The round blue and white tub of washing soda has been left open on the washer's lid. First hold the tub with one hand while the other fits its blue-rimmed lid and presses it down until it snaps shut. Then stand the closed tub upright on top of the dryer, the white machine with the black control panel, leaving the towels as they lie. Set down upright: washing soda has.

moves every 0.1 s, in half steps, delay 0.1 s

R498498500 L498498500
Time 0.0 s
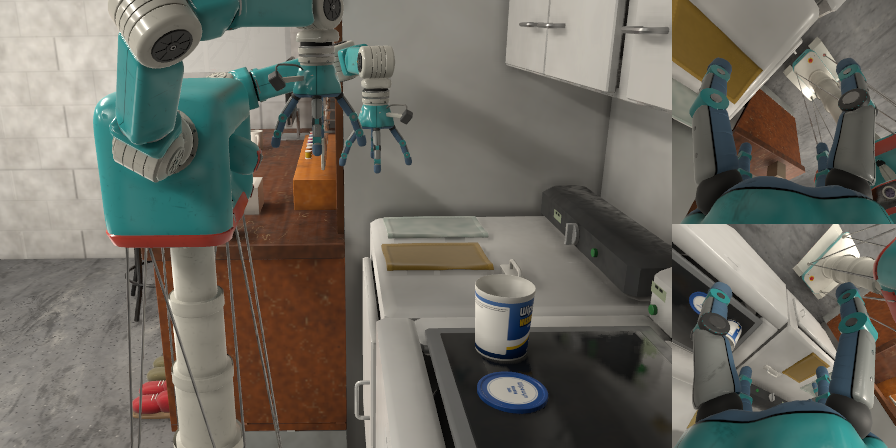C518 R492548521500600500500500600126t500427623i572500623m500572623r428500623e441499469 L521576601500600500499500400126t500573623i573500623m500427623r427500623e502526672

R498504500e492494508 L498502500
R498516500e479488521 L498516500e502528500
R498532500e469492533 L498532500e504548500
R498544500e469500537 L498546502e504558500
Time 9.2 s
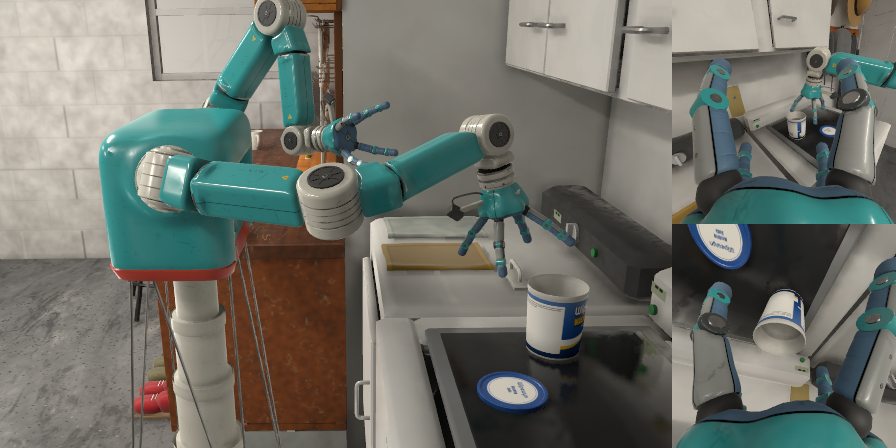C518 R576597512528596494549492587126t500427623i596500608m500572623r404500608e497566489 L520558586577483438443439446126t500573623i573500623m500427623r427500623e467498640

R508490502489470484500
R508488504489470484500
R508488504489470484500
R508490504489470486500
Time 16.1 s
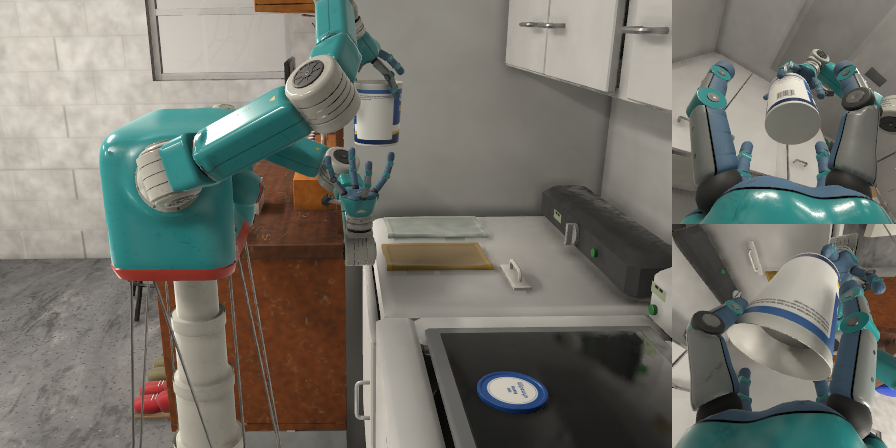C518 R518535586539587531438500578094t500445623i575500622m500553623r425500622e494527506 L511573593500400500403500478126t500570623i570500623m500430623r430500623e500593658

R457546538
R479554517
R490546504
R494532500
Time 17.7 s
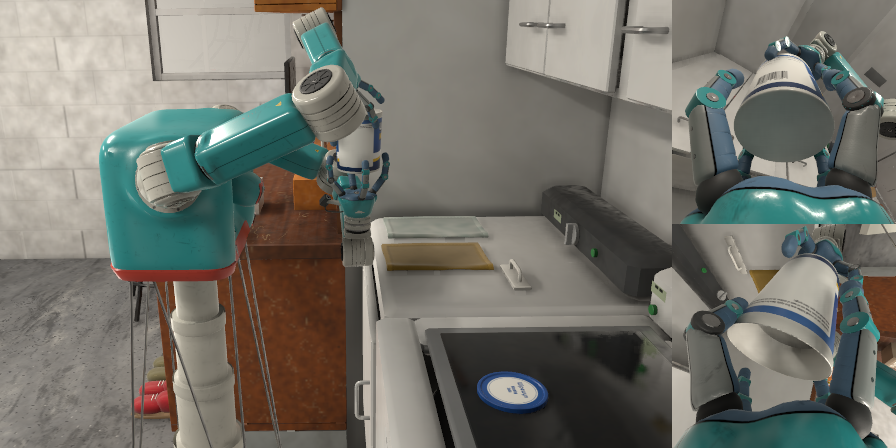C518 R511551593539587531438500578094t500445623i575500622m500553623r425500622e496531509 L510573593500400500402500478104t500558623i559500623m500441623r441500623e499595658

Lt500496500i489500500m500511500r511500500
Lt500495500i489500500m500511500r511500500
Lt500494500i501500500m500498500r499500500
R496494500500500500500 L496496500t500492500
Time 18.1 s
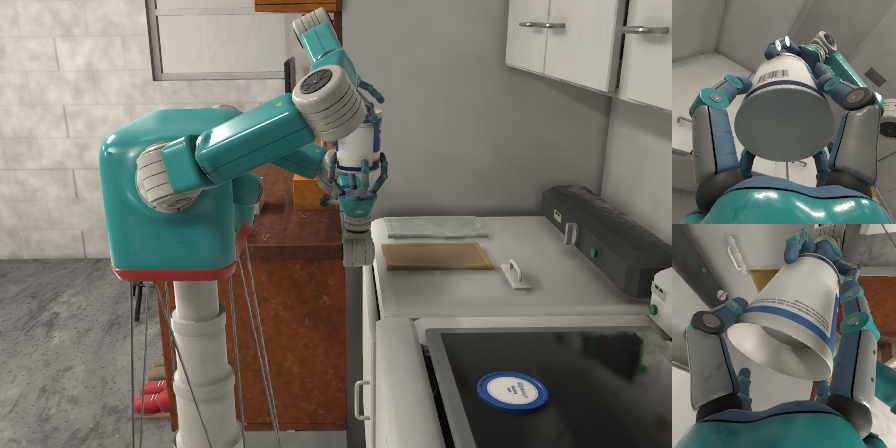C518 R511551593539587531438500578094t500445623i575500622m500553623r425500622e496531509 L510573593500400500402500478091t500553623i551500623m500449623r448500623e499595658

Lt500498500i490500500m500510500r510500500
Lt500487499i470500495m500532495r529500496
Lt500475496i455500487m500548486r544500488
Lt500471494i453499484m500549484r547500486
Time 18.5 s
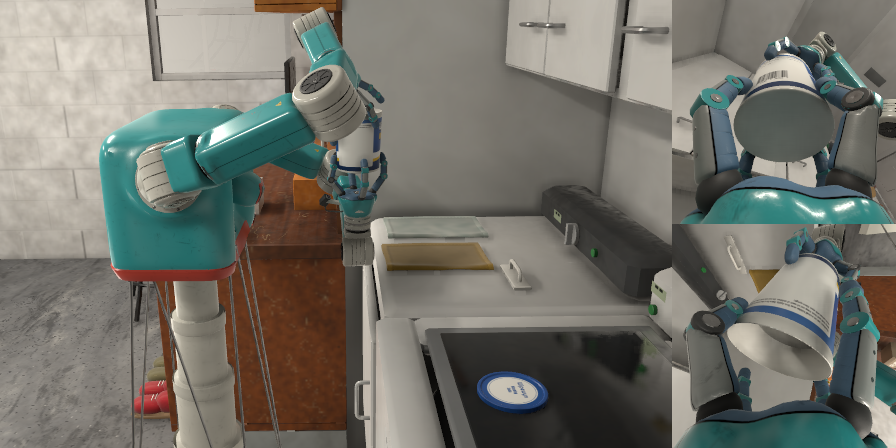C518 R511551593539587531438500578094t500445623i575500622m500553623r425500622e496531509 L510573593500400500402500478087t500550623i550500623m500449623r449500623e499595658

Li454499485
Li454499485
Li454499485r546499486
R498496500t500528497m500458490 Li454499485r546499486
Rt500524499m500466496 Li454499485r546499486
Rt500507503i499500500m500483502r501500500 Li454499485r546499486
Rt500496503i498500501m500504504r502500501 Li454499485m501548485r546499486
Rt500486500m500514501 Li454498485m501548485r546499486
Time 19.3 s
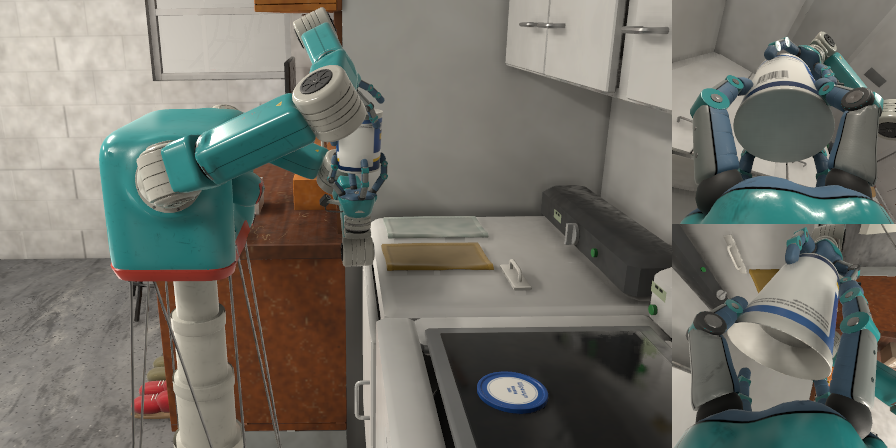C518 R511551593539587531437500578096t500443625i574500622m500553625r426500622e496531509 L510573593500400500402500478087t500549623i549500623m500449623r449500623e499595658

Rm500519498 Li454498485m501548485r546499486
Li454498485m501548485r546498486
Rt500494498 Li454498485m501548485r546498486
Li454498485m501548485r546498486
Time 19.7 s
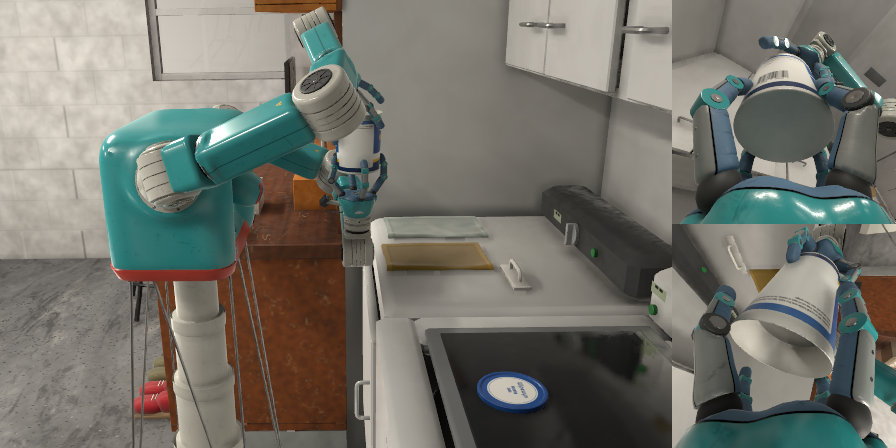C518 R511550593539587531438500578126t500430624i573500623m500571624r427500623e496531509 L510573593500400500402500478087t500549623i549500623m500449623r449500623e499595658

R496496498 Li454498485m501548485r546498486
R490478494 Li454498485m501548485r546498486
R484454489 Li454497485m501548485r546498486
R477428483 Li454497485m502548485r546498486
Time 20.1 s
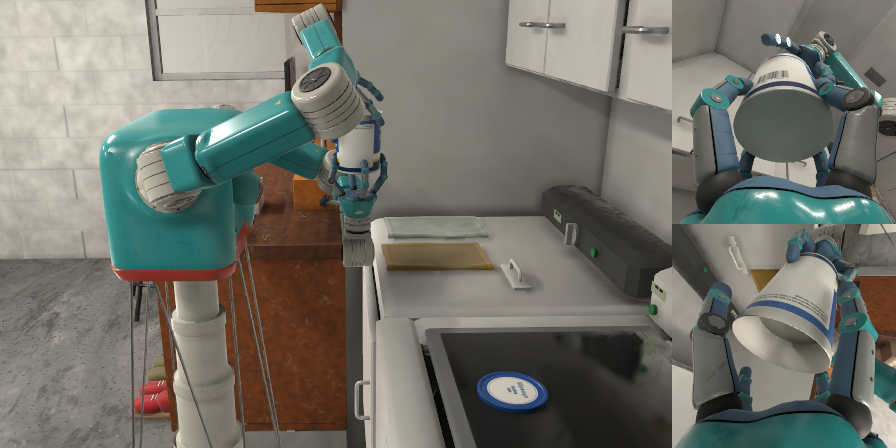C518 R510548592539587531438500578126t500427623i573500623m500572624r427500623e496530509 L510573593500400500402500478087t500549623i549500623m500449623r449500623e499595658

R481414475 Li454497485m502548485r546497486
R502418456 Li454497485m502548485r546497486
R530438437e474478457 Li454497485m502548485r546497486
R551470424500504502500e476492441 Li454497485m502548485r546497486
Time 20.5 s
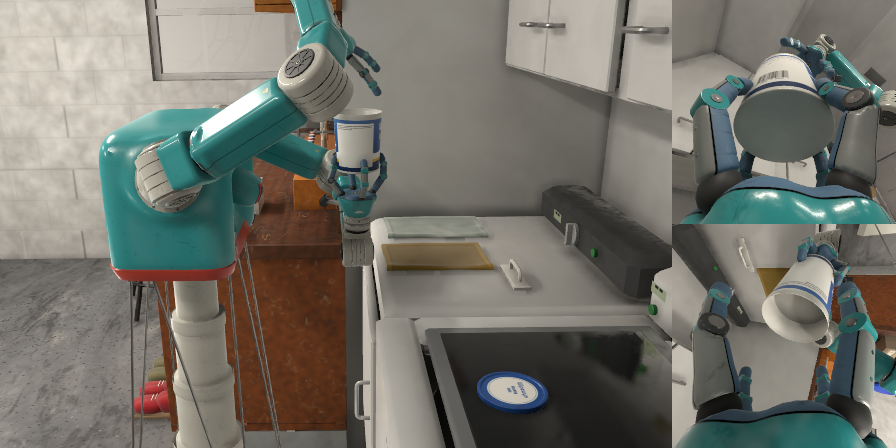C518 R509532584539587531438500578126t500427623i573500623m500572624r427500623e492523507 L510573593500400500402500478087t500549623i549500623m500449623r449500623e499595658

R559500418500508504500 Li454497485m502548485r546497486
R551532418498514506500 Li454497485m502548485r546497486
R539552420496520510500 Li454496485m502548485r546497486
R531564421496522512500 Li454496484m502548484r546497486
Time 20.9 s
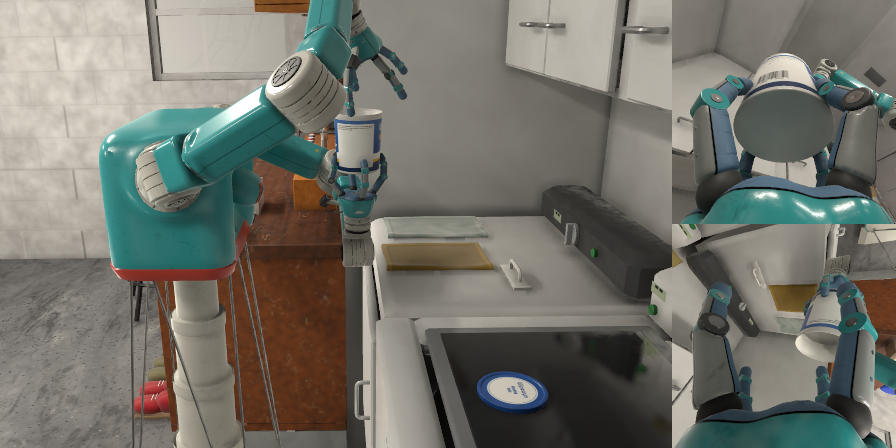C518 R521534567538588528444498583126t500427623i573500623m500572624r427500623e488525494 L510573593500400500402500478087t500549623i549500623m500449623r449500623e499595658

R527566423496522512500 Li454496484m502548484r546496486
R527566423498524512500 Li454496484m502548484r546496486
R527566423498524512500 Li454496484m502548484r546496486
R527566423496522512500 Lt500473495i454496484m502548484r545496486
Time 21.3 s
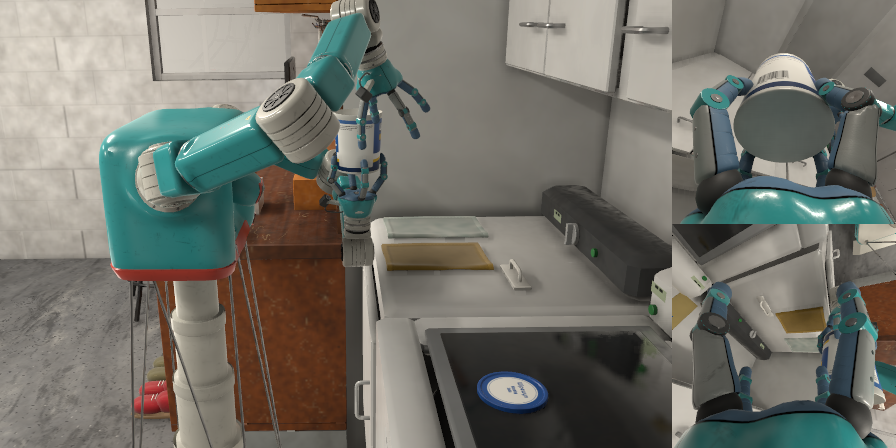C518 R527549550533592520459495591126t500427623i573500623m500572624r427500623e485534482 L510573593500400500402500478087t500549623i549500623m500449623r449500623e499595658

R527566423496522512500 Li454496484m502548484r545496486
R527566423496524512500 Li454496484m502548484r545496486
R527566423498524512500 Li454496484m502548484r545496486
R527566423499522514500 Li454496484m502548484r545496486
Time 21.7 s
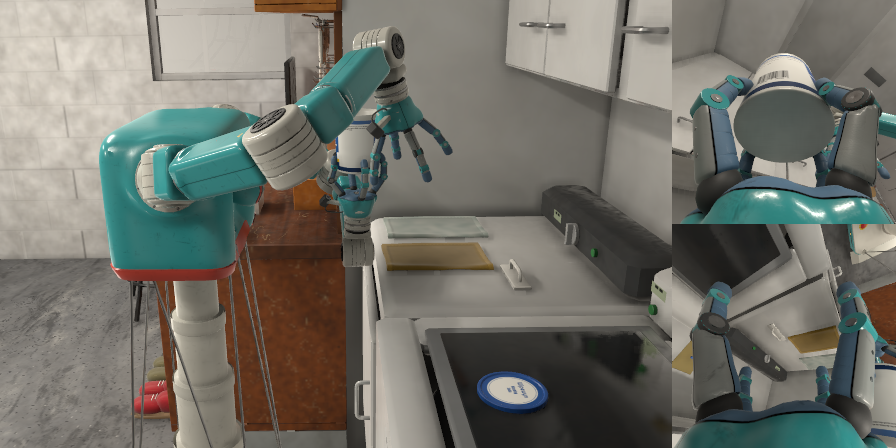C518 R534564533527595513476494597126t500427623i573500623m500572624r427500623e481542473 L510573593500400500402500478087t500549623i549500623m500450623r449500623e499595658

R529566423496522512500 Li454496484m502548484r545496486
R529564425496524512500 Li454496484m502548483r545496486
R529566423496524512500 Li453496484m502548483r545496486
R527566423496522512500 Li453496484m503548484r545496486
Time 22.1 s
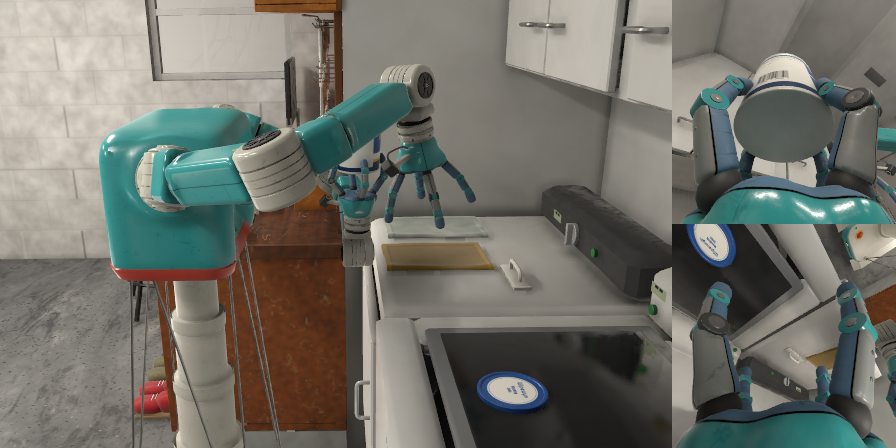C518 R540577519520598508491494599126t500427623i573500623m500572624r427500623e478548467 L510573593500400500402500478087t500549623i549500623m500450623r449500623e499595658

R527566423498522512500 Li453495484m503547485r545496486
R529566423498524512500 Li453495484m503547485r545496486
R529566423496524512500 Li453495484m503547484r545496486
R529566421496522512500 Li453495484m503548484r545495486
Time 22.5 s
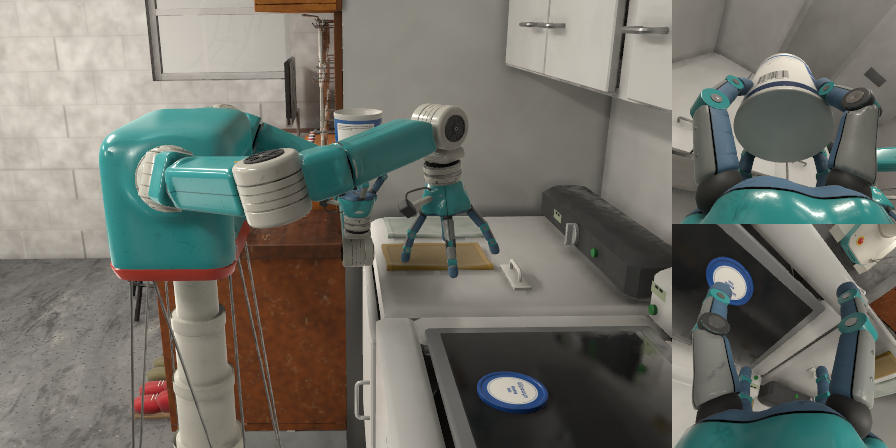C518 R547594500511599504511495599126t500427623i573500623m500572624r427500623e477554465 L510573593500400500402500478087t500549623i549500623m500450623r449500623e499595658

R529566423496522512500 Li453495484m503547485r545495487
R533568427496522510500 Li453495484m503547485r545495487
R538570435496518508500 Li453495484m503547485r545495487
R544570450498512506500 Lt500474496i453495484m503548485r545495487
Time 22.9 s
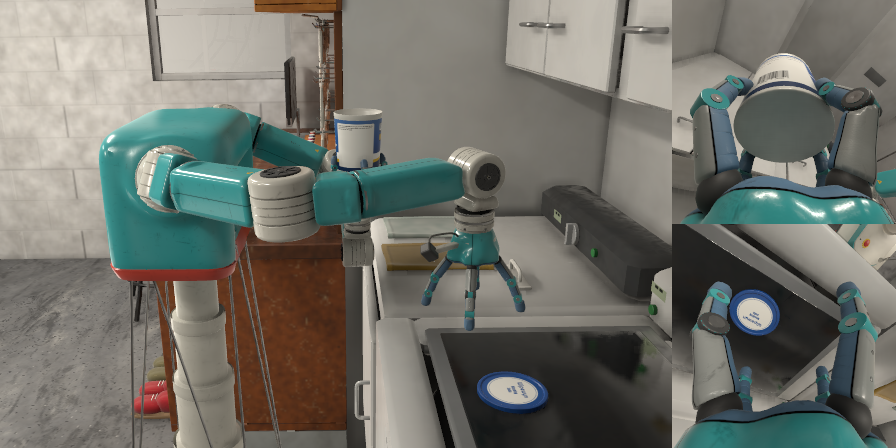C518 R554610483502600501527499596126t500427623i573500623m500572624r427500623e481560468 L510573593500400500402500478087t500549623i549500623m500450623r449500623e499595658

R547566466498506502500 Li453495484m503548485r545495487
R539552478 Li453495484m503548485r545495487
R528536487 Li453495484m503548485r545495487
R512516494 Li453495484m503548485r545495487
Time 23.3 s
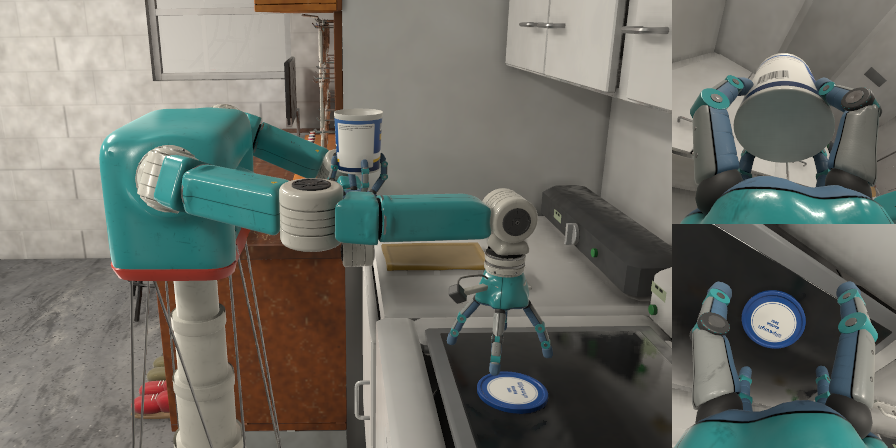C518 R563623477499600500531500595126t500427623i573500623m500572624r427500623e489567477 L510573593500400500402500478087t500550623i549500623m500450623r449500623e499595658

Li453495484m503548485r544495487
Li453495484m503548485r544495487
Li453495484m503548484r544495487
R500498500 Li453495483m503548484r544495487
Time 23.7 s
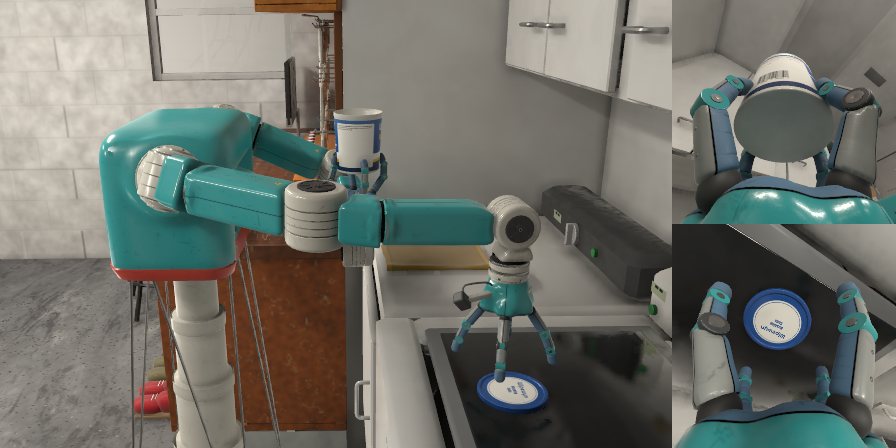C518 R564625476500600500531500595126t500427623i573500623m500572624r427500623e491569480 L510573593500400500402500478087t500550623i549500623m500450623r449500623e499595658

R506514498 Li453495484m503548485r544495487
R510532496 Li453495484m503547485r544495487
R512550496 Li453494483m503548484r544495487
R514558495 Li453494483m503548484r544494487
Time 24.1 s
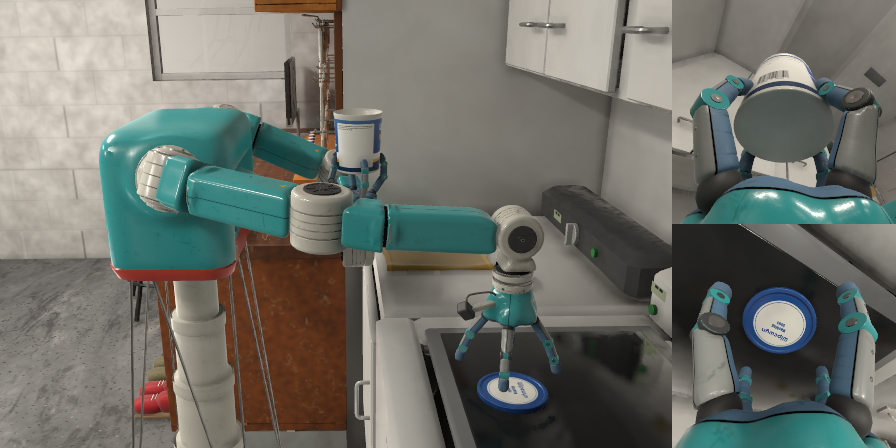C518 R566630476500600500531500595126t500427623i573500623m500572624r427500623e493571483 L510573593500400500402500478087t500550623i549500623m500450623r449500623e499595658

R510550496 Li453494483m503548484r544494487
R502534498 Li453494483m503547484r544494487
R498522500 Lt500475496i453494483m503547484r544494487
R498514498 Li453494483m503548484r544494487
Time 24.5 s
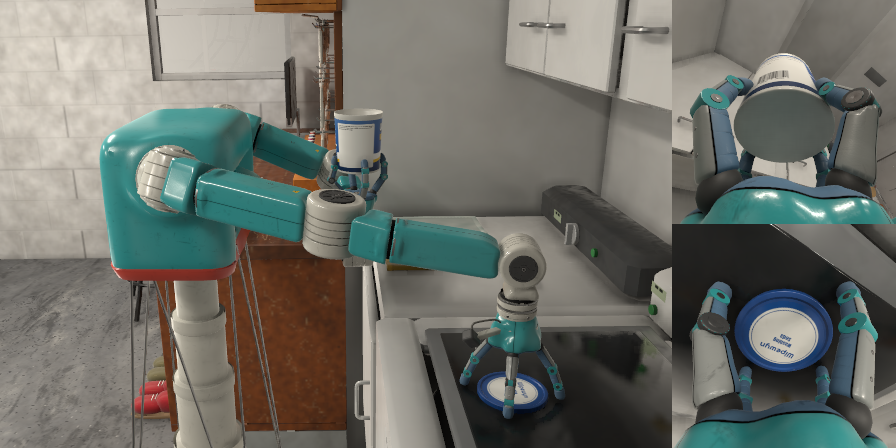C518 R567640475500600500531500595126t500427623i573500623m500572624r427500623e497576493 L510573593500400500402500478087t500550623i549500623m500450623r449500623e499595658

R498506500 Li453494483m503548484r544494487
Li453494483m503548484r544494487
R498504500i499500500 Li453494483m503548484r544494487
Li453494483m503547484r544494487
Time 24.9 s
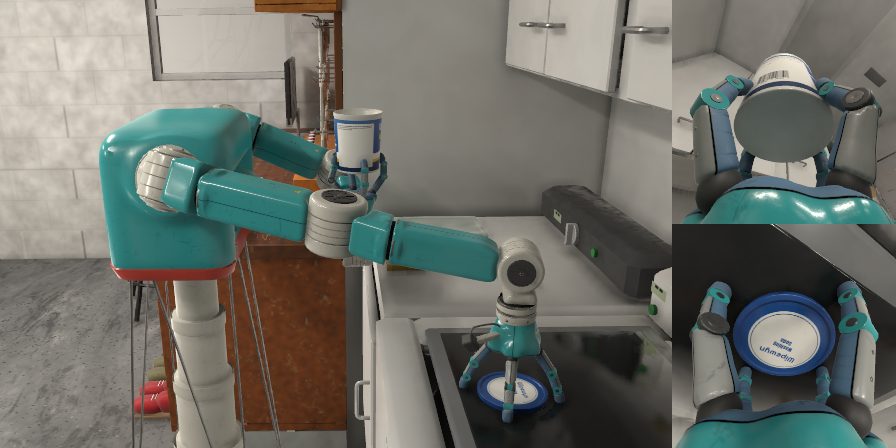C518 R567641475500600500531500595126t500427623i574500623m500573623r427500623e498577496 L510573593500400500402500478087t500550623i549500623m500450623r449500623e499595658

Rt500505500i495500500m500496500r505500500 Li453494483m503547484r544494487
Rt500513500i487500500m500488500r513500500 Li453494483m504548484r544494487
Ri486500501 Li453494483m504548484r544494487
Rt500512500i486500501m500487500r512500500 Li453494483m504548484r544494487
Rt500509500i486500501m500487500r512500500 Li453494483m504547484r544494487
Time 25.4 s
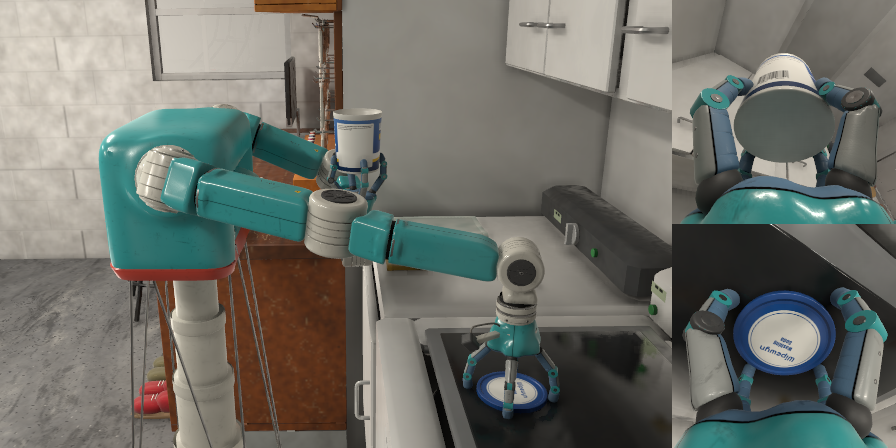C518 R567641475500600500531500595115t500437623i565500622m500565623r438500623e499577496 L510573593500400500402500478087t500550623i549500623m500450623r449500623e499595658

Rt500507500i486500501m500487500r511500500 Li453494483m504547484r544494487
Rt500500501i497500501m500497501r502500500 Li453494483m504548484r544494487
Rt500507503i479500502m500480502r519500501 Li453494483m504548484r543493487
Rt500521502i461500498m500462498r537500497 Li453494483m504548484r543493487
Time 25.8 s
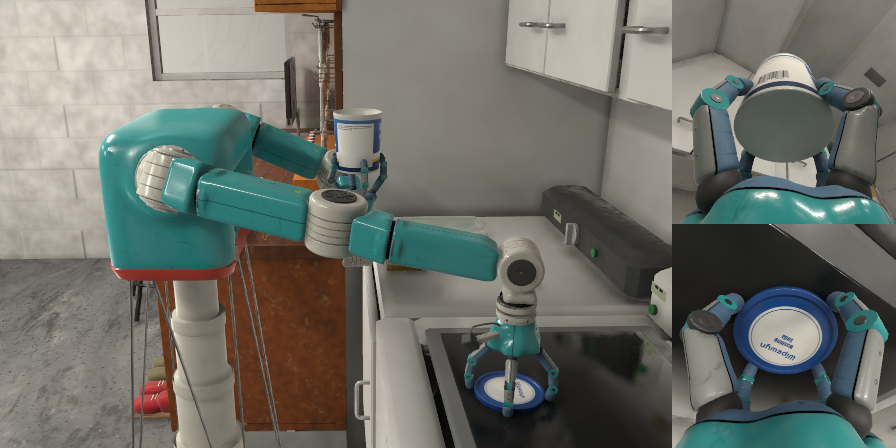C518 R567641475500600500531500595107t500440623i562500622m500561622r441500623e499577496 L510573593500400500402500478087t500550623i549500623m500450623r449500623e499595658

Rt500532499i448500491m500449491r549500490 Li453493483m504547484r543493487
Ri449500491m500451491 Li453493483m504547484r543493487
Lt500476496i453493483m504548484r543493487
R498504498 Li453493483m504548484r543493487
R498490500i449499491r548499490 Li453493483m504548484r543493487
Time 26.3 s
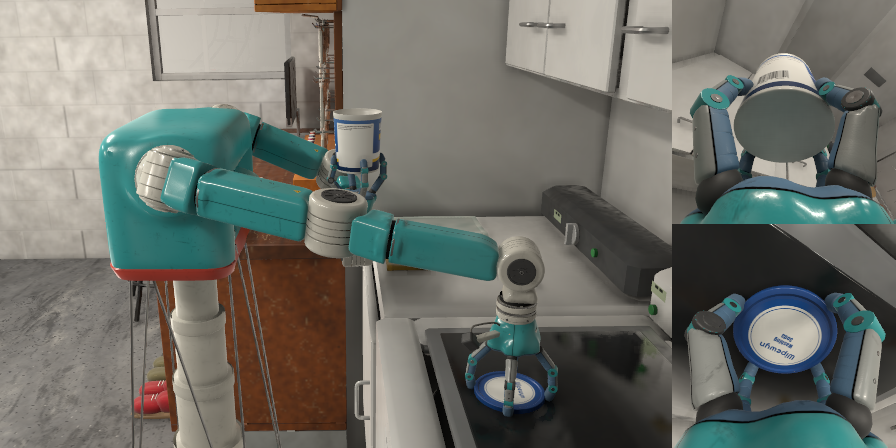C518 R567641475500600500531500595103t500441624i560500623m500558623r443500623e499577496 L510573593500400500402500478087t500550623i549500623m500450623r449500623e499595658

R498470504i449499491r548499490 Li452493483m504548484r543493487
R493442514 Li452493483m504548484r543493488
R483422529 Li453493483m504548484r543493487
R476410541 Li453493483m504548484r543493487
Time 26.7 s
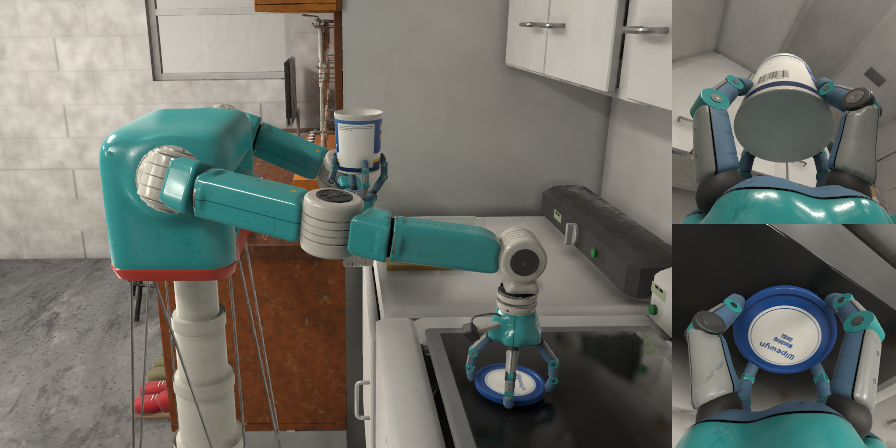C518 R567635477500600500531500595103t500441624i560500623m500558623r443500623e496574488 L510573593500400500402500478087t500550623i549500623m500450623r449500623e499595658

R474406549i450499491r548499490 Li453493483m504548484r543493488
R472404555i450499491r548499490 Li452493483m504548484r543493488
R472404557i450499491r548499490 Li452493483m504548484r543493488
R472406557i449498491r548498490 Li453493483m504548484r543493488
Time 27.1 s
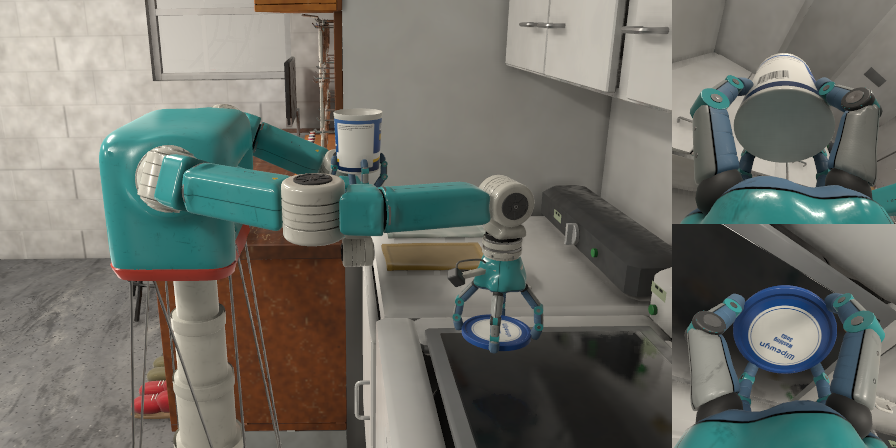C518 R562616486500600499531501595103t500441624i560500623m500558623r443500623e490564478 L510573593500400500402500478087t500550623i549500623m500450623r449500623e499595658

R472406557i449498491r548498490 Li453493483m504548484r543493488
R472406555i449498491r548498490 Li453493483m504548484r543493488
R472406555i450498491r548498490 Li452493483m504548484r543492488
R472406555i450498491r548498490 Li452493483m504548484r543492488
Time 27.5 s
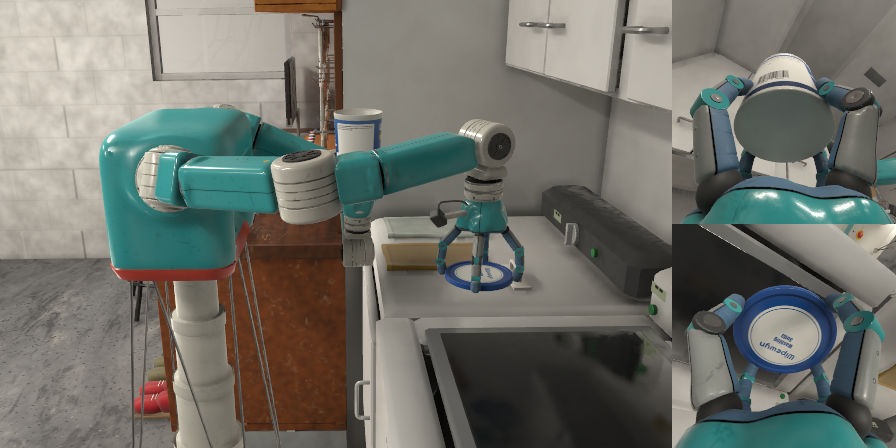C518 R557597498500600499531501595103t500441624i560500623m500558623r443500623e488555477 L510573593500400500402500478087t500550623i549500623m500450623r449500623e499595658

R472408555i449498491r548498490e503448518 Li453493483m504548484r543492488
R472408557i449498491r549498490e497432522 Li453492483m504548484r543492488
R472406555t500530498i449497491r549498490e495422528 Li453492483m504548484r543492488
R472406555i449497491r549497490e491420532 Lt500477497i452492483m504548484r543492488
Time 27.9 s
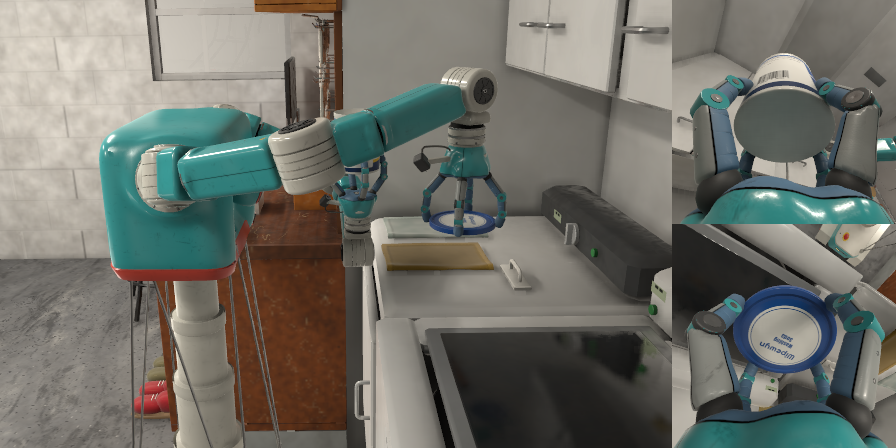C518 R551577510500600499531501595103t500441624i560500623m500558623r443500623e488544480 L510573593500400500402500478087t500550623i549500623m500450623r449500623e499595658

R474406555502500502500i449497491r549497490e490420540 Li452492483m504548484r543492488
R474408555i449497491r549497490e488422546 Li453492483m504548484r542492488
R472408555i449497491r549497490e484424549 Li453492483m504548484r542492488
R470410557500498500500i449497491r549497490e480426555 Li452492483m504548484r542492488
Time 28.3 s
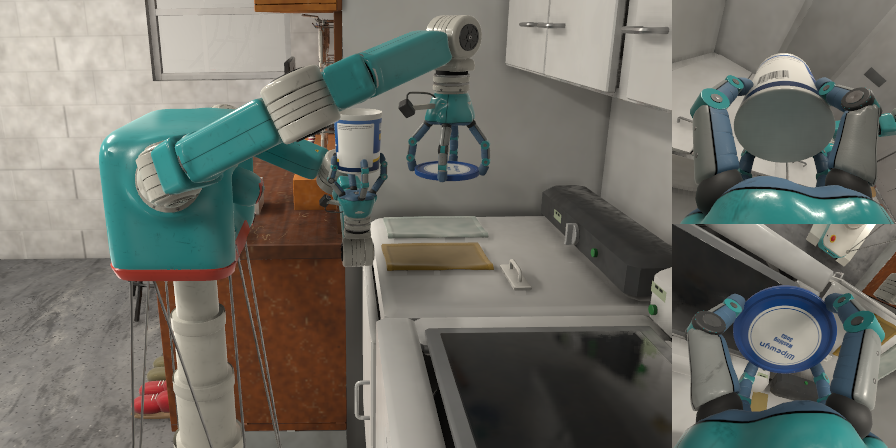C518 R547560520500600500531500595103t500441624i560500623m500558623r443500623e486527489 L510573593500400500402500478087t500550623i549500623m500450623r449500623e499595658

R468414563500496500500i449497491r549497490e480430561 Li452492483m504548484r542492488
R465428573498488500500i449497491r549497490e484444561 Li452492483m504548484r542492488
R459442584498478502500i449497491r549497490e486454561 Li453492483m505548484r542492488
R457468586496470502500i449496491r549496490e490466552 Li453492483m505548484r542492488
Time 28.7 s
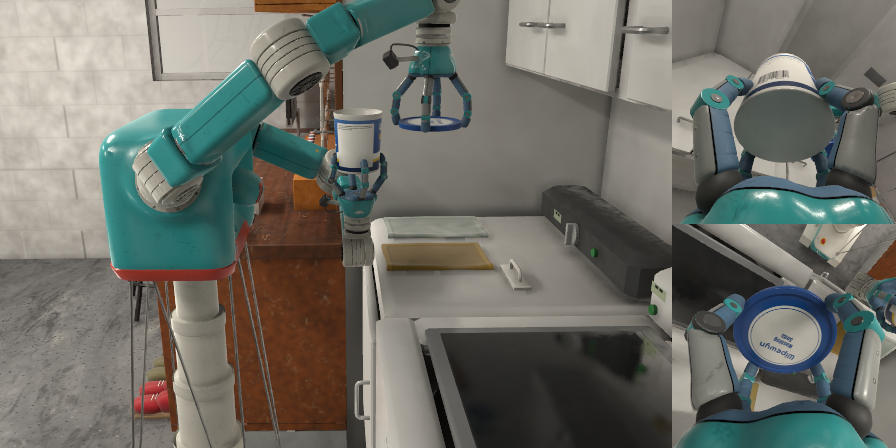C518 R540540536500600500526501596103t500441624i560500623m500558623r443500623e482512501 L510573593500400500402500478087t500550623i549500623m500450623r449500623e499595658

R459486586496464502500i449496491r549496490e496478544 Li452492483m505548484r542492488
R459500586496462502500i449496491r549496490 Li452492483m505548484r542492488
R461504584496462502500i449496491r549496490 Li452492483m505548484r542492488
R461504582496462504500i449496491r549496490 Li453492483m505548484r542491488
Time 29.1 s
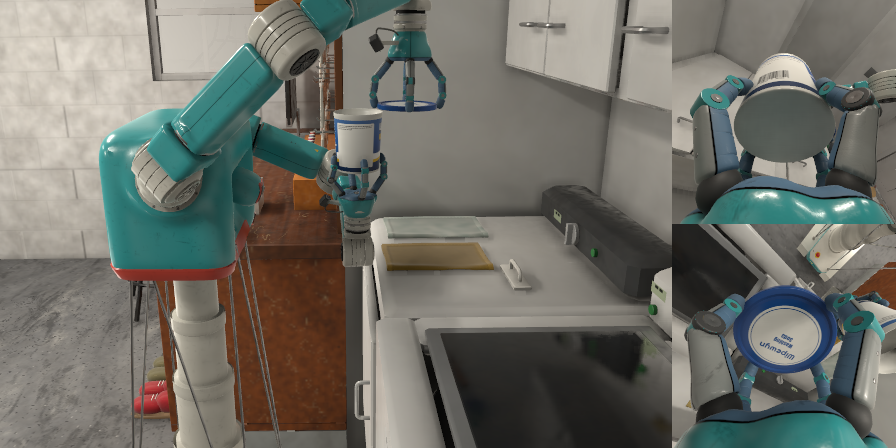C518 R531536554498600496502504600103t500441624i560500623m500558623r443500623e480507511 L510573593500400500402500478087t500550623i549500623m500450623r449500623e499595658

R459504582498462504500i449496491r549496490 Li453492483m505548484r542491488
R459504582498462502500i449496491r549496490 Li452492483m505548484r542491488
R461504580496464502500i449496491r549496490 Li452492483m505548484r542491489
R461504582496462502500i449496491r549496490 Li452492483m505548484r542491489
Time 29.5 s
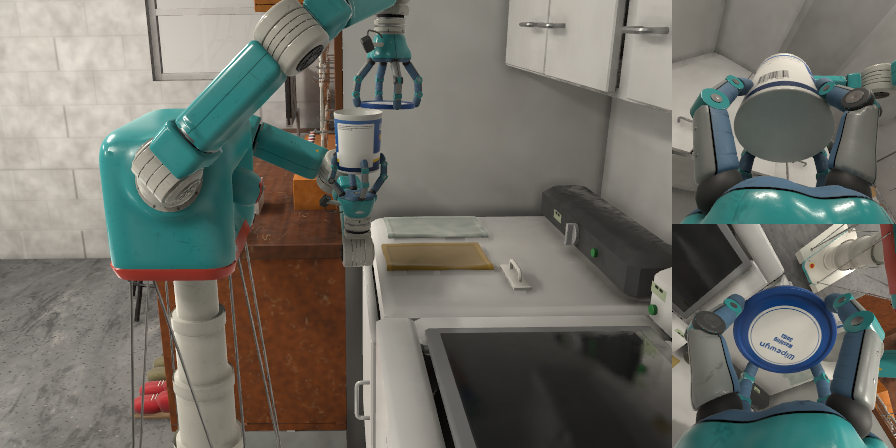C518 R523538571498600493474506596103t500441624i560500623m500558623r443500623e481506521 L510573593500400500402500478087t500550623i549500623m500450623r449500623e499595658

R461504580496462502500i449496491r549496490 Li453492483m505548484r542491489
R463504573498466502500i449495491r549496490 Li453492483m505548484r542491489
R467502567498470502500i449495491r549495490 Li452492483m505548484r542491489
R474502551498476502500i449495491r549495490 Lt501478497i452491483m505548484r542491489
